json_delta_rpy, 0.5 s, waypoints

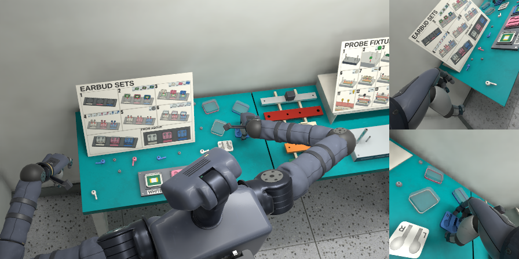R 478 -399 15, 0 0 -100, 92 -40 0, 31, tips 15 15 124, 15 78 125, 6 43 74, -10 40 66, -21 39 59. L 482 310 128, 0 -1 -100, -74 67 -1, 40, tips 15 -9 124, 15 -85 125, 6 -43 74, -10 -40 66, -21 -39 60. Base. Camera -299 273 1659, 44 -26 -86, -39 -92 7

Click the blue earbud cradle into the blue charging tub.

{"right": {"position": {"x": 0.0, "y": -0.1, "z": -0.4}, "rotation": {"roll": 0.0, "pitch": 0.1, "yaw": 0.0}, "grip": 0.13, "thumb": {"thumb_x": -0.1, "thumb_y": 7.9, "thumb_z": -0.9}, "index": {"index_x": 0.3, "index_y": -7.6, "index_z": -0.9}, "middle": {"middle_x": 0.0, "middle_y": 0.0, "middle_z": -5.3}, "ring": {"ring_x": 0.0, "ring_y": -0.1, "ring_z": -5.1}, "little": {"little_x": 0.7, "little_y": 1.1, "little_z": -4.6}}, "left": {"position": {"x": 0.1, "y": -0.1, "z": 0.0}, "thumb": {"thumb_x": 0.0, "thumb_y": -0.4, "thumb_z": 0.0}, "index": {"index_x": 0.0, "index_y": 0.7, "index_z": 0.0}, "middle": {"middle_x": 0.0, "middle_y": -0.3, "middle_z": -0.2}, "ring": {"ring_x": 0.0, "ring_y": -0.1, "ring_z": -0.2}, "little": {"little_x": -0.2, "little_y": -0.4, "little_z": -0.4}}}
